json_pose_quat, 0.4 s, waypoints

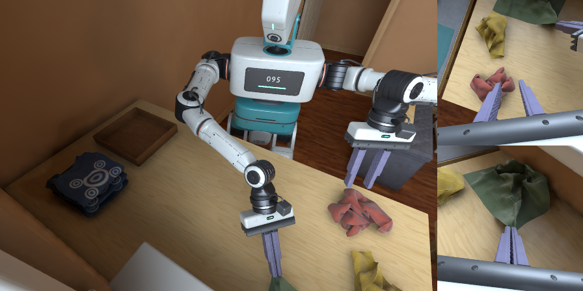R 701 53 48, 59 29 -75, 44 -90 0, 2. L 487 247 191, 26 3 -96, 11 -99 0, 41. Base. Camera 906 -59 690, -69 -13 -71, -18 98 0
{"right": {"position": [0.701, 0.053, 0.048], "rotation": [0.078, -0.913, -0.210, -0.342], "gripper": 0.002}, "left": {"position": [0.487, 0.247, 0.191], "rotation": [0.005, -0.990, -0.055, -0.133], "gripper": 0.041}, "base": [0.000, 0.000, 0.000]}

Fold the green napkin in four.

{"right": {"position": [0.655, 0.011, 0.050], "rotation": [0.068, -0.925, -0.208, -0.310], "gripper": 0.004}, "left": {"position": [0.508, 0.231, 0.184], "rotation": [-0.001, -0.989, -0.019, -0.144]}}
